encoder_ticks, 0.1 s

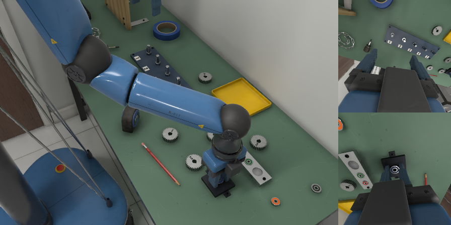R joints 57 12 66 0 -79 45, 306 -564 24, 0 0 -100, -98 20 0, 25. L joints -31 24 85 0 -109 31, 503 -42 224, 0 0 -100, 0 -100 0, 94. Torso joints 830. Base. Camera -69 -784 730, 45 50 -74, 74 -67 0
2698,2185,2804,2049,1153,2555,25,1692,2325,3012,2048,808,2404,94,830,0,0,2048

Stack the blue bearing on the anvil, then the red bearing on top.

2698,2186,2803,2049,1154,2555,39,1692,2325,3011,2048,808,2404,94,830,0,0,2048
